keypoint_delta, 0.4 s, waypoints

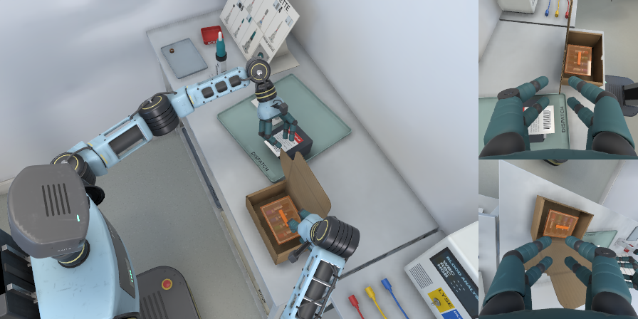R 165 930 343, -13 91 40, -65 -38 66, 19, tips 18 -17 131, 19 18 131, -19 18 131, -19 -17 131. L 126 949 637, 34 77 -55, -85 1 -52, 28, tips 19 22 131, 19 -22 131, -19 -22 131, -19 22 131. Base. Camera 1174, 0 86 51, 100 0 0

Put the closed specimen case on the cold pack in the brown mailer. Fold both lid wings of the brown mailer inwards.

R555512466502476554486489511t500500500i500500500m500500500r500500500 L500500500496500497504500502t500500500i500500500m500500500r500500500 B500500500
